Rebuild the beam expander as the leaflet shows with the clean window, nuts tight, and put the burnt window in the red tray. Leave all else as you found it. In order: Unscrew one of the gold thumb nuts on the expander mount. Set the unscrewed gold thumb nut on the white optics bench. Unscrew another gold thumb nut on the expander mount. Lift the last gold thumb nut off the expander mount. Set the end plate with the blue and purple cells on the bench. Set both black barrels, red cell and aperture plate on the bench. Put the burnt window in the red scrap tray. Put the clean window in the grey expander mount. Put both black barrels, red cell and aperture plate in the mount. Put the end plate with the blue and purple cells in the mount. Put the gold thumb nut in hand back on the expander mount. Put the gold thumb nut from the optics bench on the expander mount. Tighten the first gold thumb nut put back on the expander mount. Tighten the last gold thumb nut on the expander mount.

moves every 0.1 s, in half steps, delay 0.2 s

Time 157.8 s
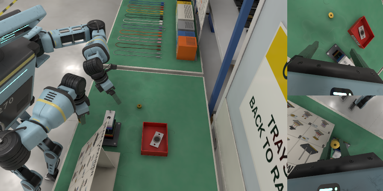C545 R444710421499600499446500584027e407663354 L477722468536593499563474427103e442672544

R586510531499526497500 L566510545481410531500
R577510523499526497500 L566510545489410530460
R553516513501518498500 L566522542492416528471
R526520504501510498500 L564540541494426525482e513510471
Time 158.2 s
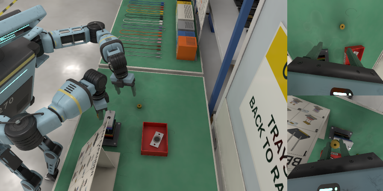C545 R462712428499600499462500592027e411664371 L491724478513599500598487487064e443674542

R509514501 L551564531498452515500
L538580523499478506500
L523582516
L515568509
